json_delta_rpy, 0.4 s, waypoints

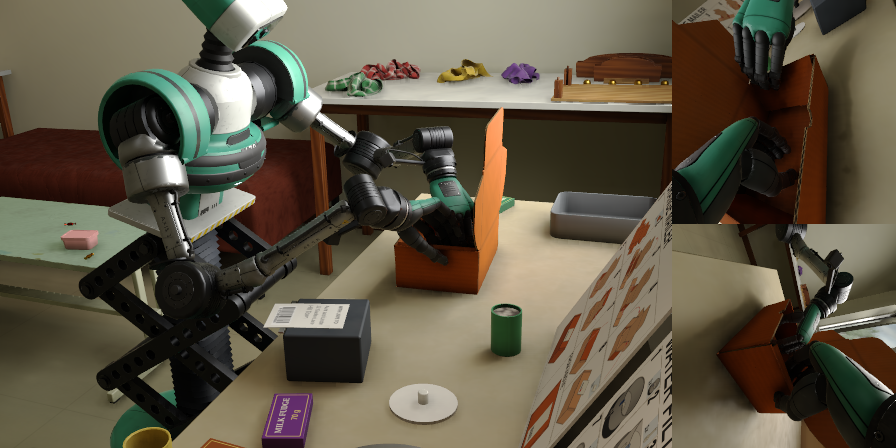R 569 -87 808, 55 26 -79, -18 96 20, 17, tips 13 31 123, 20 63 124, 4 62 124, -12 61 121, -27 64 109. L 538 48 758, 0 -1 -100, -61 79 0, 23, tips 14 -28 124, 21 -66 125, 4 -66 125, -13 -66 121, -28 -68 109. Base. Camera 912 -1264 1311, -39 85 -34, 92 40 -6

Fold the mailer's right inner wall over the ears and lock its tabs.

{"right": {"position": {"x": 1.2, "y": 3.7, "z": -9.1}, "rotation": {"roll": -2.2, "pitch": -2.6, "yaw": -1.1}, "grip": 0.04, "thumb": {"thumb_x": 3.9, "thumb_y": 4.1, "thumb_z": 0.4}, "index": {"index_x": 0.1, "index_y": 1.2, "index_z": 1.0}, "middle": {"middle_x": 0.0, "middle_y": 1.0, "middle_z": 0.0}, "ring": {"ring_x": 0.0, "ring_y": 0.9, "ring_z": 0.0}, "little": {"little_x": -0.1, "little_y": -0.1, "little_z": 0.0}}, "left": {"position": {"x": 0.6, "y": 1.2, "z": -8.2}, "rotation": {"roll": 0.0, "pitch": 0.2, "yaw": -0.3}, "thumb": {"thumb_x": 1.0, "thumb_y": 0.0, "thumb_z": 0.0}, "index": {"index_x": 0.0, "index_y": -0.1, "index_z": 0.0}, "middle": {"middle_x": 0.0, "middle_y": -0.2, "middle_z": 0.1}, "little": {"little_x": 0.0, "little_y": 0.2, "little_z": 0.0}}, "base": {"forward": -0.1, "left": -0.1, "turn_left": 0.0}}
